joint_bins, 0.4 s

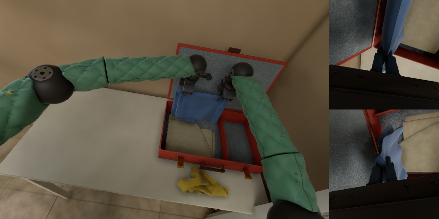R joints 97 49 -90 70 -91 82 -80, 993 -482 268, 25 5 -97, -95 -18 -26, 8. L joints 101 -12 -98 45 90 -84 -22, 958 -297 267, 26 5 -97, -95 -18 -26, 8. Torso joints 606. Base. Camera 357 -304 799, 64 10 -76, 30 -95 12

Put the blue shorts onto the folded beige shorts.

126 138 125 145 127 119 135 11 130 135 120 150 128 135 144 11 128 128 128 128
